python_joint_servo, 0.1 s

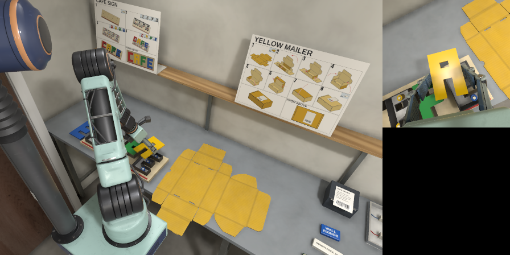R joints -53 38 -10 120 -60 18 -66, 440 263 870, 41 -9 -90, -20 -98 1, 89. Torso joints 394. Base. Camera -203 -332 1760, 66 36 -66, 52 -85 5
arm.servo_j([-0.925, 0.662, -0.172, 2.092, -1.046, 0.310, -1.149])
arm.gripper.move(0.089)
torso.move(0.394)
base.move(0.000, 0.000, 0.000)

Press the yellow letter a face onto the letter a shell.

arm.servo_j([-0.953, 0.684, -0.070, 2.001, -0.989, 0.403, -1.206])
arm.gripper.move(0.078)
